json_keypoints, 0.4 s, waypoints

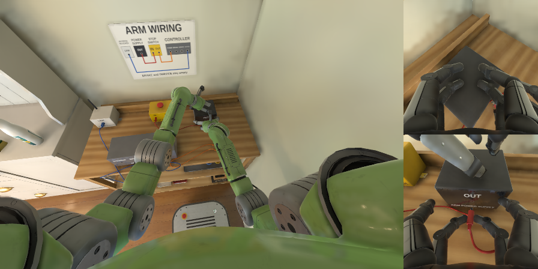R 604 -112 61, 77 8 -64, 10 -99 0, 117, tips 18 -73 145, 18 59 146, -18 11 144, -18 -13 144. L 695 -115 116, 42 -53 -73, -78 -62 0, 27, tips 18 22 147, 18 -21 146, -18 -22 146, -18 21 147. Base. Camera 96 -9 730, 53 -8 -84, -14 -99 0
{"right": {"points": [512.4, -121.1, 137.3, 597.4, -43.7, 60.9, 611.4, -179.5, 60.8], "thumb": [18.4, -73.5, 144.7], "index": [18.4, 59.0, 146.3], "middle": [-18.4, 11.0, 143.8], "ring": [-18.4, -12.5, 144.4]}, "left": {"points": [644.6, -51.7, 204.4, 677.1, -130.1, 116.3, 713.8, -100.9, 116.4], "thumb": [18.3, 21.6, 146.6], "index": [18.4, -21.4, 146.2], "middle": [-18.4, -22.1, 146.5], "ring": [-18.4, 21.0, 146.6]}, "base": [0.0, 0.0, 0.000]}

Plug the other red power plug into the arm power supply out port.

{"right": {"points": [515.8, -122.2, 136.4, 599.7, -39.3, 60.0, 616.0, -184.5, 60.0], "thumb": [18.4, -86.5, 140.6], "index": [18.4, 76.5, 143.4], "middle": [-18.4, -3.4, 136.9], "ring": [-18.4, -1.6, 140.1]}, "left": {"points": [644.4, -52.2, 188.1, 675.7, -129.9, 99.1, 712.5, -100.9, 99.0], "index": [18.4, -21.3, 146.2], "middle": [-18.4, -30.1, 149.4], "ring": [-18.4, 29.0, 149.4]}, "base": [0.2, -0.1, 0.000]}
